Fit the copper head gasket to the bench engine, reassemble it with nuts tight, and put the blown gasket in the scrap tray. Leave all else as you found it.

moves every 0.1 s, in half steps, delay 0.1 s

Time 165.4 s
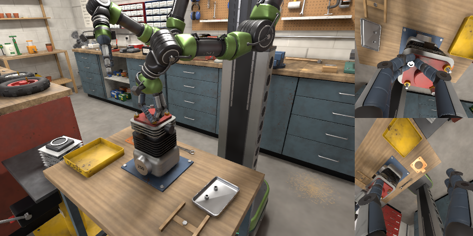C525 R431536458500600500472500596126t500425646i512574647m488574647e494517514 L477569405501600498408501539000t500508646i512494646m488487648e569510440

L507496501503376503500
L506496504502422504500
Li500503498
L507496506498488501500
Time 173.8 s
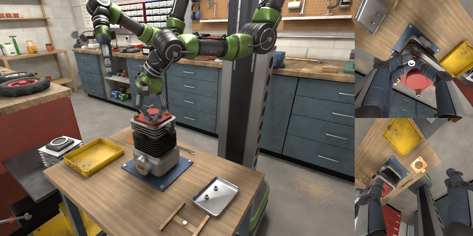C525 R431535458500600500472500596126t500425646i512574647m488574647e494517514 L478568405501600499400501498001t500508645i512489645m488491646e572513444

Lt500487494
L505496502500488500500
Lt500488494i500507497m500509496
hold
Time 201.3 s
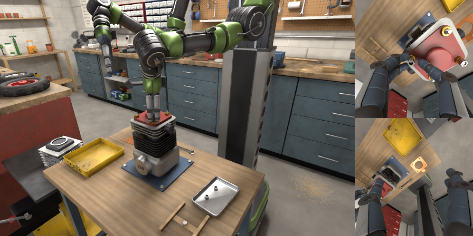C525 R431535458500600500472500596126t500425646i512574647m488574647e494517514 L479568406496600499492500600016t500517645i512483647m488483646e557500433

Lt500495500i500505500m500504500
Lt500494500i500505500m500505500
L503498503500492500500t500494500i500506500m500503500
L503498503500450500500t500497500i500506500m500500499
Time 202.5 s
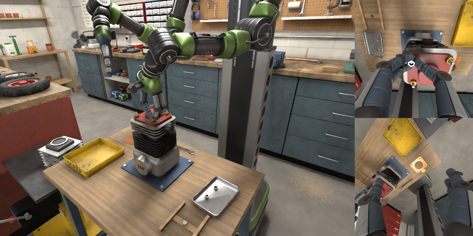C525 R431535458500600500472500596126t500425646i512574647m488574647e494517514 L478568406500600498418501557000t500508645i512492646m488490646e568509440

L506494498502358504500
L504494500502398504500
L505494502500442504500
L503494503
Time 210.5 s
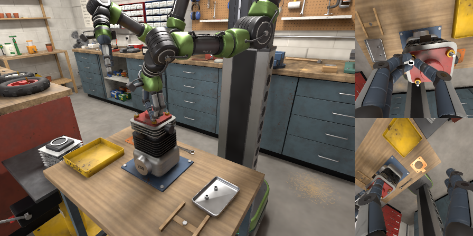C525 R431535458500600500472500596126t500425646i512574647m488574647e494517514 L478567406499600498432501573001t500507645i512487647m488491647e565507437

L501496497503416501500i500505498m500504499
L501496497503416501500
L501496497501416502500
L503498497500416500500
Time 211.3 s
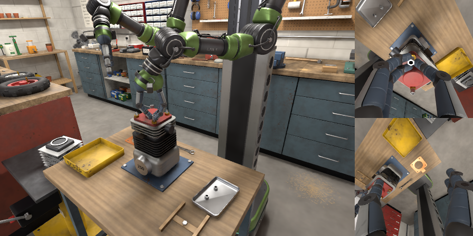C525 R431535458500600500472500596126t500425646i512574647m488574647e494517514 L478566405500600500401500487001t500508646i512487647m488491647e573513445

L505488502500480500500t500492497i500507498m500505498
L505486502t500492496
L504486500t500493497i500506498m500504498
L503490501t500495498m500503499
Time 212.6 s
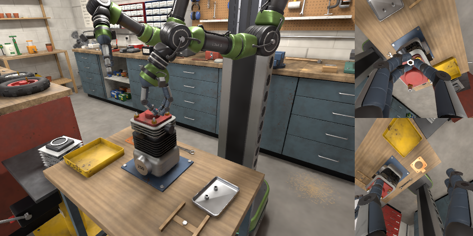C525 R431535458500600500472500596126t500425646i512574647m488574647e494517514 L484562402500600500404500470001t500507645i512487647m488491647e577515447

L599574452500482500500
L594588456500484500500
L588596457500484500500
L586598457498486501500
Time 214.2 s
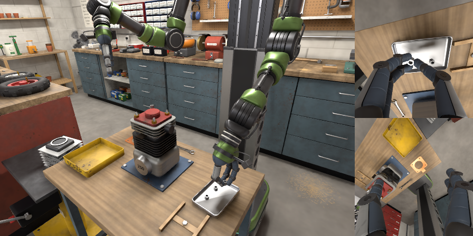C525 R431535458500600500472500596126t500425646i512574647m488574647e494517514 L535617377500600500418500442001t500507645i512487647m488491647e597521448

L504502500
hold
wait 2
L497522499
L495544498
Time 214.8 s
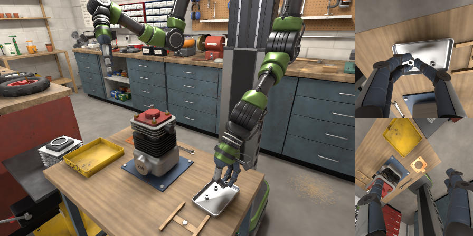C525 R431535458500600500472500596126t500425646i512574647m488574647e494517514 L536617377500600500419500442001t500507645i512487647m488491647e597521447

L496552500
L497544499
L500526500
L503512501
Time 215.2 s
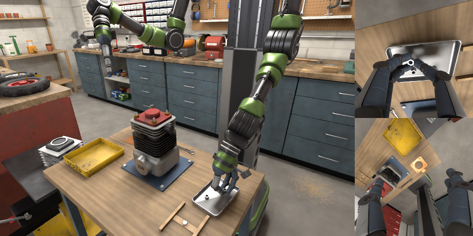C525 R431535458500600500472500596126t500425646i512574647m488574647e494517514 L535625377501600500418501442001t500507645i512487647m488491647e593519442

hold
hold
hold
hold
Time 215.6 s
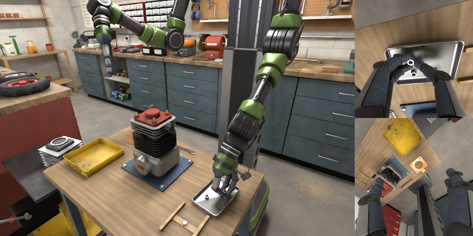C525 R431535458500600500472500596126t500425646i512574647m488574647e494517514 L535626377500600500418500442001t500507645i512487647m488491647e593518441

Lt500498499i500503498m500502499
Lt500499500i500501500m500501500
Lt500501500i500499500m500498500
Lt500503500i500497500m500497500
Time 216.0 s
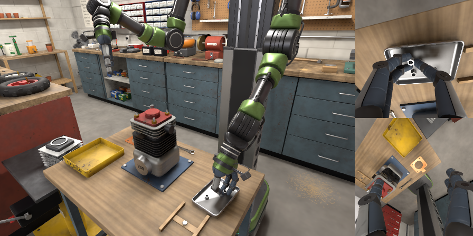C525 R431535458500600500472500596126t500425646i512574647m488574647e494517514 L535626377500600500418500442002t500508646i512486647m488491647e592518441

Lt500504500i500496500m500496500
Lt500510500i500492500m500492500
Lt500509500m500492500
Li500498500m500495500
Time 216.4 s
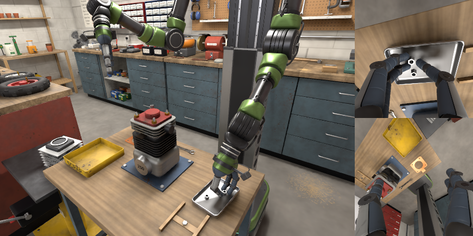C525 R431535458500600500472500596126t500425646i512574647m488574647e494517514 L535626377500600500418500442015t500515646i512480647m488485647e592518441

Li500502500
hold
hold
hold
hold
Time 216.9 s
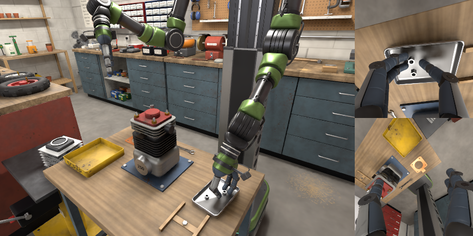C525 R431535458500600500472500596126t500425646i512574647m488574647e494517514 L535626377500600500418500442021t500519646i512481647m488482647e592518441

hold
L501490502
L503476501
L503462501
L503456501
L503462501
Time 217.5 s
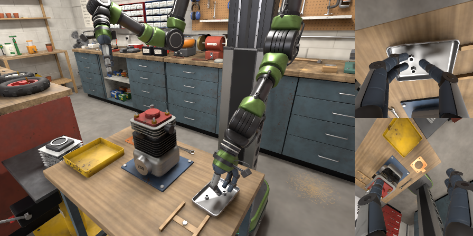C525 R431535458500600500472500596126t500425646i512574647m488574647e494517514 L535623377500600500418500442021t500519646i512481647m488482647e594519443

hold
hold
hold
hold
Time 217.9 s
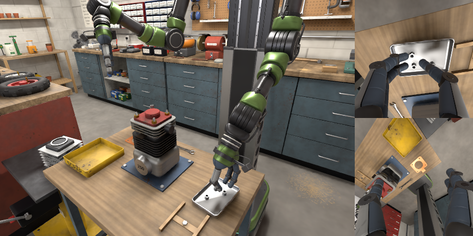C525 R431535458500600500472500596126t500425646i512574647m488574647e494517514 L535619377500600500418500442021t500519646i512481647m488482647e596520446

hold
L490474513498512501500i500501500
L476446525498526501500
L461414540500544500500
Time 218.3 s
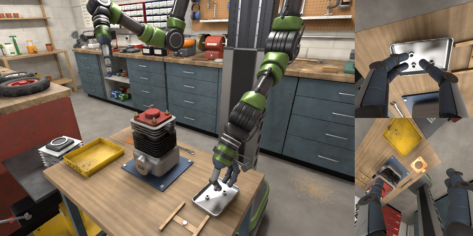C525 R431535458500600500472500596126t500425646i512574647m488574647e494517514 L534617377500600500417500444021t500519646i512481647m488482647e596520446

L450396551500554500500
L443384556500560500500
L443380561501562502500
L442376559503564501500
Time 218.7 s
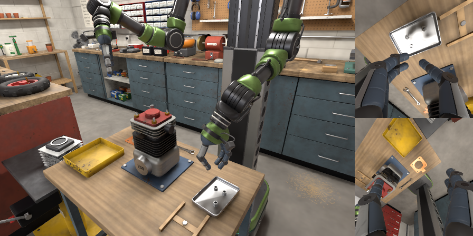C525 R431535458500600500472500596126t500425646i512574647m488574647e494517514 L526601385500600499404500471020t500519646i512482647m488482647e599521451

L442376559502564499500
L440376560502564499500
L440378560502564499500
L436384564502568499500
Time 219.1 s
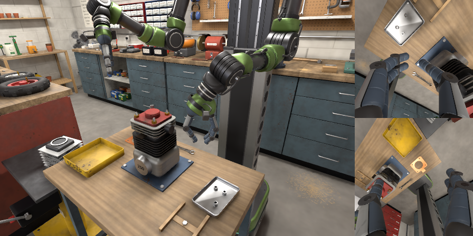C525 R431535458500600500472500596126t500425646i512574647m488574647e494517514 L516581394500600499400500506020t500519646i512482647m488482647e598521452

L432392570502576499500
L422408578502586499500
L414424586502592499500
L410448590502598499500
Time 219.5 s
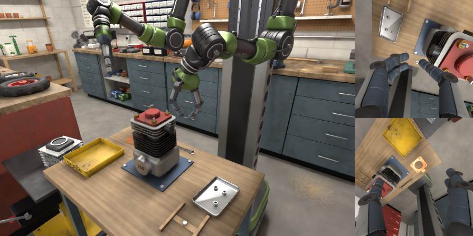C525 R431535458500600500472500596126t500425646i512574647m488574647e494517514 L504564406500600499412501548020t500519646i512482647m488482647e591520449

L407470593502600499500
L407488593503602501500
L407500593503602501500
L412508589503600501500
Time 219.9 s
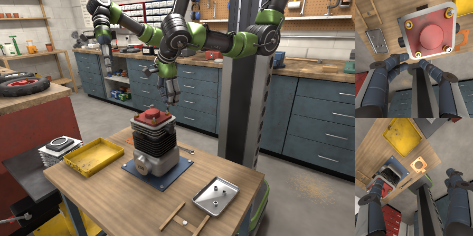C525 R431535458500600500472500596126t500425646i512574647m488574647e494517514 L489559420500600499451501587020t500519646i512482647m488482647e576514445

L418512584500592500500
L440524564500570500500
L463534541501544502500
L486540519
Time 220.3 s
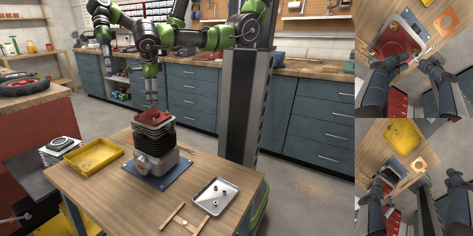C525 R431535458500600500472500596126t500425646i512574647m488574647e494517514 L475562433500600499498501600020t500519646i512482647m488482647e559505445

L498534505501508502500
L503522501
hold
hold
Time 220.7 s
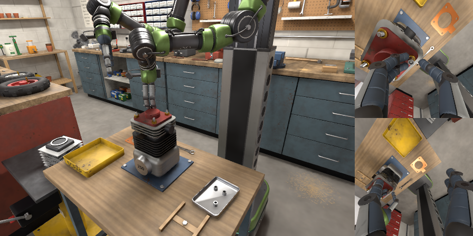C525 R431535458500600500472500596126t500425646i512574647m488574647e494517514 L474568434500600500504500600020t500519646i512482647m488482647e555503445

hold
hold
hold
hold
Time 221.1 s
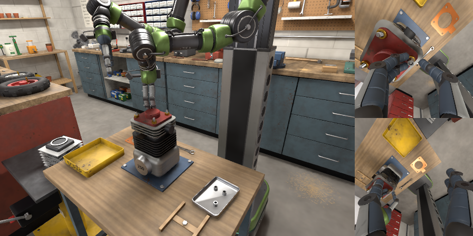C525 R431535458500600500472500596126t500425646i512574647m488574647e494517514 L474568434500600500504500600020t500519646i512482647m488482647e555503445

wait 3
L504498500
hold
hold
L506498498500546500500t500495500i500505500m500505500
L507498497500586500500i500506500m500506500
L506498498502586499500t500495500i500506500m500506500
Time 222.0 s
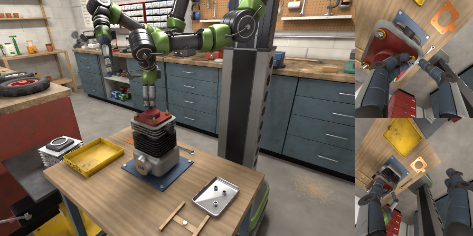C525 R431535458500600500472500596126t500425646i512574647m488574647e494517514 L475568434500600499515501599016t500517646i512484647m488484647e555502445

Lt500495500i500506500m500506500
L504498500501516497500t500495500i500506500m500506500
L504498500500492500500t500495500i500501500m500506500
L503498503498452501500t500499500i500500499m500507499
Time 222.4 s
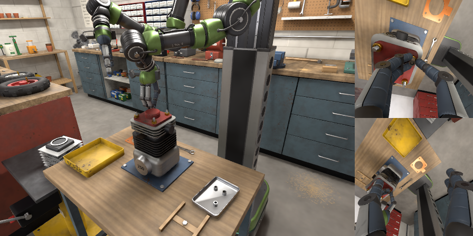C525 R431535458500600500472500596126t500425646i512574647m488574647e494517514 L475568433500600500543500590005t500512646i512489648m488489648e548497444

L502498504498412501500t500496498i500506498m500504498
L499498503500380500500t500492496i500510496m500507496
L499498503501366502500t500487494i500513495m500510495
L501496502503362501500m500511495
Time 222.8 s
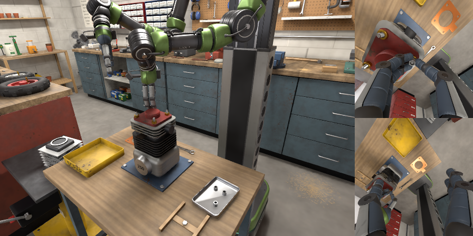C525 R431535458500600500472500596126t500425646i512574647m488574647e494517514 L474568433500600499498501600002t500510645i512491647m488490647e554502444

L501496502501360502500
L500496500501360502500i500509497
L502496499501360502500t500488494
L504496498502360504500
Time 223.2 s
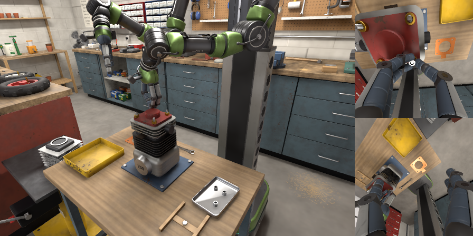C525 R431535458500600500472500596126t500425646i512574647m488574647e494517514 L474568433501600499428502570000t500509645i512493646m488492647e567511449

L504496498500368504500
L504496498500404504500
L503496501499446503500m500507497
hold
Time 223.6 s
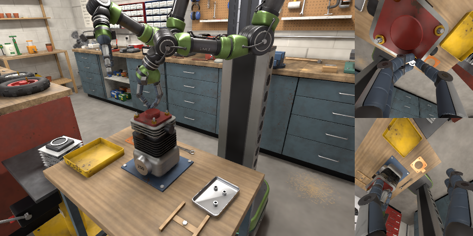C525 R431535458500600500472500596126t500425646i512574647m488574647e494517514 L473568433500600500400500510000t500510645i512493646m488493646e574515454

hold
hold
hold
L505498502500504500500t500493497i500504498m500504498
L505498502500508500500t500501500i500501500m500501500
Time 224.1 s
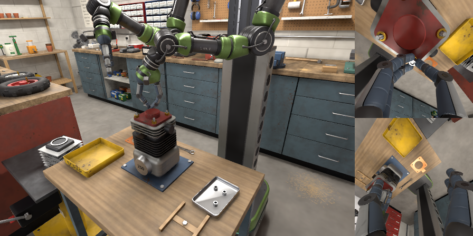C525 R431535458500600500472500596126t500425646i512574647m488574647e494517514 L473568433500600500400500505000t500510645i512493646m488493646e575515454

L503498503500518500500t500502500i500499500m500499500
L502498504500534500500t500502500i500497500m500497500
L502498504500566500500t500503500i500496500m500496500
L502498506500596500500t500507500i500490500m500491500
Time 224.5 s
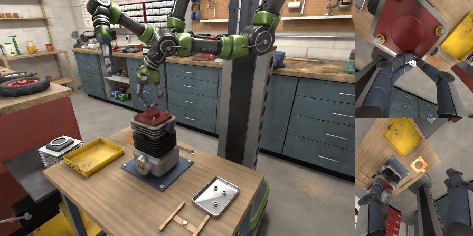C525 R431535458500600500472500596126t500425646i512574647m488574647e494517514 L474568433500600500401500516005t500513645i512491647m488491646e575515454

L504500505500618500500t500505500i500490500m500492500
L503498503500626500500
L503498503501630502500i500498500m500498500
L504496500501630502500
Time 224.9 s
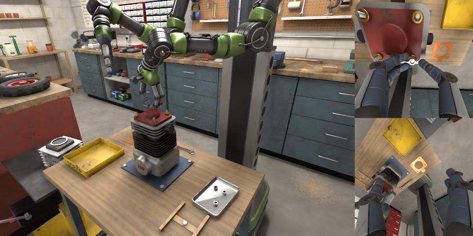C525 R431535458500600500472500596126t500425646i512574647m488574647e494517514 L474568434501600499430501571019t500518645i512482646m488483646e569512450

L507498501503630501500
L507498501502624499500
L505496502502590499500
hold
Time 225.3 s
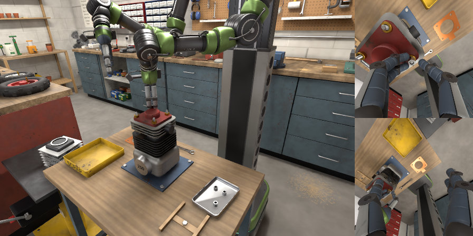C525 R431535458500600500472500596126t500425646i512574647m488574647e494517514 L474568434500600500494500600019t500518645i512482647m488483647e559505445

hold
hold
hold
hold
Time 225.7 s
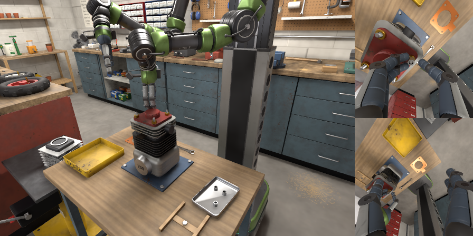C525 R431535458500600500472500596126t500425646i512574647m488574647e494517514 L474568434500600500508500600019t500518645i512482647m488483647e555502444

L504500498500542500500t500495500i500505500m500505500
L503500497500576500500
L504500498500578500500t500495500i500505500m500505500
Lt500495500i500505500m500505500
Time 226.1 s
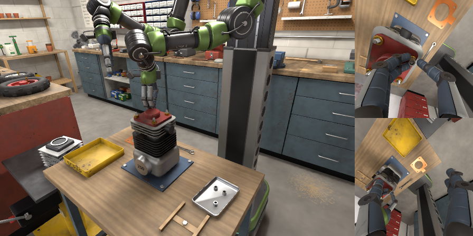C525 R431535458500600500472500596126t500425646i512574647m488574647e494517514 L474568433500600500531500595011t500514645i512486647m488486647e552500444

L505498502500516500500t500495500i500505500m500505500
L504498500500492500500t500495500i500505500m500499500
L504498500500450500500t500500499i500505500m500499500
L503498501500406500500t500501499i500506499
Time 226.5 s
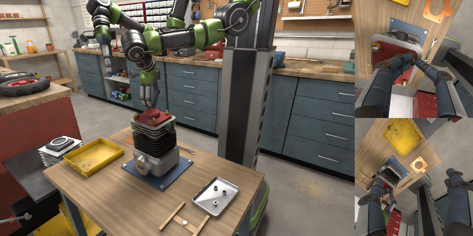C525 R431535458500600500472500596126t500425646i512574647m488574647e494517514 L474568433500600500541500591004t500510646i512490647m488488647e549497444

L501498502500372500500t500494498i500504498m500507498
L501498502500356500500t500488495i500506496m500510496
L501498502501352502500t500483493i500508496m500513495
L502496499501350502500t500485493
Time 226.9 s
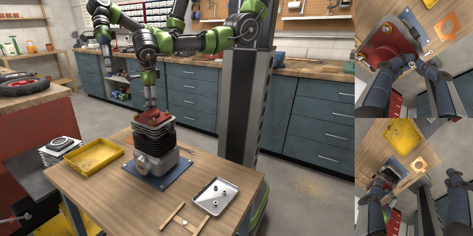C525 R431535458500600500472500596126t500425646i512574647m488574647e494517514 L474568433501600499475501597002t500510645i512494646m488488647e558505445

L504496498501350502500i500505498m500514494
L503496497502350504500i500503499
L506496498502352504500
L506496498500360504500
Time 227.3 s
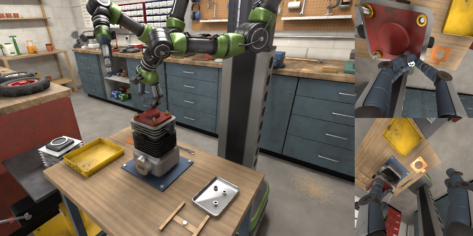C525 R431535458500600500472500596126t500425646i512574647m488574647e494517514 L473568433502600499412502547000t500509645i512496645m488488647e570513450

L506496500500398504500
L505496502500442504500
hold
Li500501499
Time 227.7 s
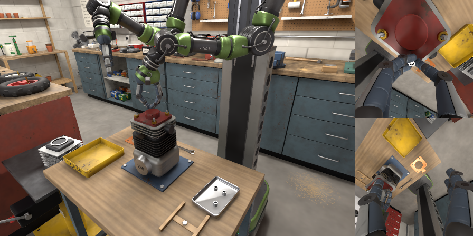C525 R431535458500600500472500596126t500425646i512574647m488574647e494517514 L473568432500600500400500495000t500509645i512497645m488489647e575516455

hold
hold
L505496502500502500500t500493497i500501500m500507498
L506498504500506500500t500501500m500501500
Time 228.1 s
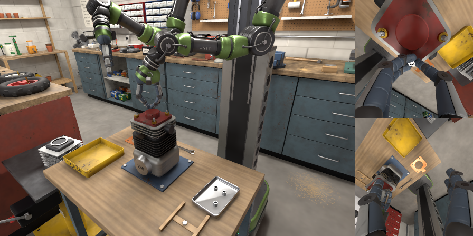C525 R431535458500600500472500596126t500425646i512574647m488574647e494517514 L473568432500600500400500494000t500509645i512496645m488489647e575516455

L506498504500518500500t500502500i500499500m500499500
L506498504500534500500t500502500i500497500m500497500
L504498505499568498500t500503499i500495500m500496499
L503498507499602498500t500506500i500488501m500494500
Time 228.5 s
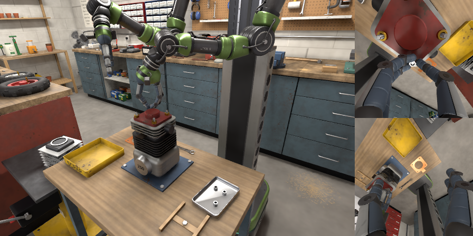C525 R431535458500600500472500596126t500425646i512574647m488574647e494517514 L474568432500600500400500505005t500513646i512496644m488487647e575516454

L501498508500626500500t500506500i500486502m500496500
L503498507503636501500t500504500i500486502m500498500
L502496504503640501500t500501500
L505496502503640501500i500499501
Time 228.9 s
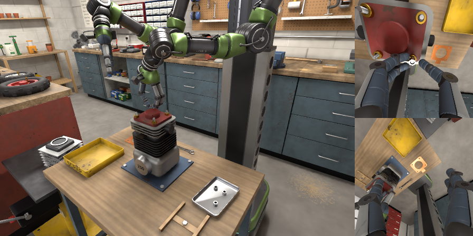C525 R431535458500600500472500596126t500425646i512574647m488574647e494517514 L474569434501600499425501567020t500519645i512481646m488482647e570513450

L504498500501640502500
L506498500503632501500
L504498500502596499500
L505496502502554499500i500501500
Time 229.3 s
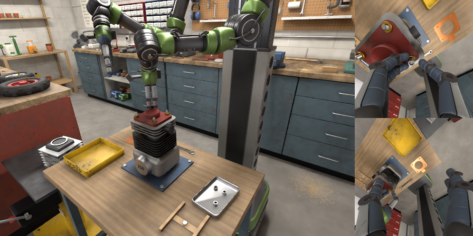C525 R431535458500600500472500596126t500425646i512574647m488574647e494517514 L474569434500600499493501600019t500519645i512482647m488483647e559505446

hold
hold
hold
L502498499
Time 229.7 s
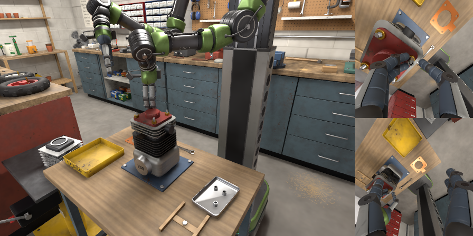C525 R431535458500600500472500596126t500425646i512574647m488574647e494517514 L474568434500600500508500600019t500519645i512482647m488483647e555502444

hold
hold
L504498498500542500500t500495500i500506500m500505500
L504498498500578500500
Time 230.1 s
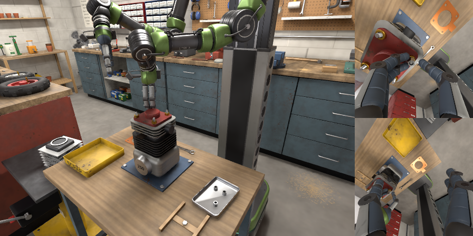C525 R431535458500600500472500596126t500425646i512574647m488574647e494517514 L474568434500600500508500600019t500518645i512483647m488483647e554502444

L504496498500578500500t500495500i500506500m500505500
Lt500495500i500506500m500505500
L504498500500514500500t500495500i500506500m500501500
L504498500500492500500t500495500i500507499m500500499
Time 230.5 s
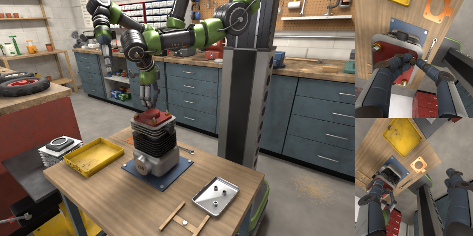C525 R431535458500600500472500596126t500425646i512574647m488574647e494517514 L474568433500600500543500590007t500512646i512490647m488488647e548497444

L503498501500450500500t500497499i500503499m500504499
L503498501500406500500t500493496i500505497m500509497
L501498502500372500500t500491495i500506497m500511496
L501498502501358502500t500490495i500505497m500512495
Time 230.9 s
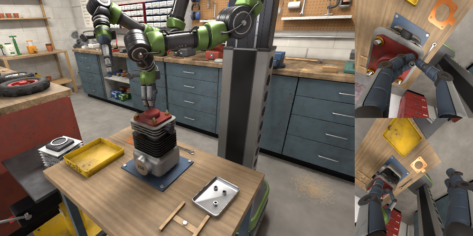C525 R431535458500600500472500596126t500425646i512574647m488574647e494517514 L474568433500600499515501599002t500510645i512494646m488488647e551499444

L501496502501352502500t500489495i500505498m500513495
L500496500501352502500t500488494m500514494
L502496499501350502500
L502496499502350504500
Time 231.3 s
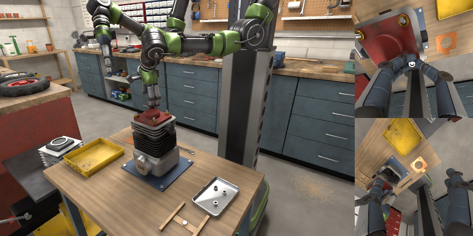C525 R431535458500600500472500596126t500425646i512574647m488574647e494517514 L473568433501600499439502579000t500509644i512496645m488489647e564509448

L504496498502350504500
L504496498502360504500
L504494500500398504500
hold
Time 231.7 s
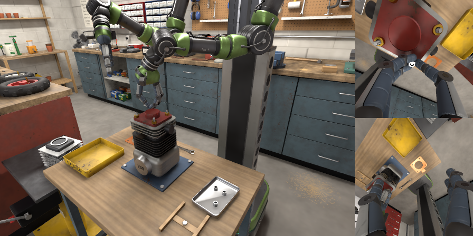C525 R431535458500600500472500596126t500425646i512574647m488574647e494517514 L473568432502600500400501510000t500509644i512497645m488489646e573515453

hold
hold
hold
hold
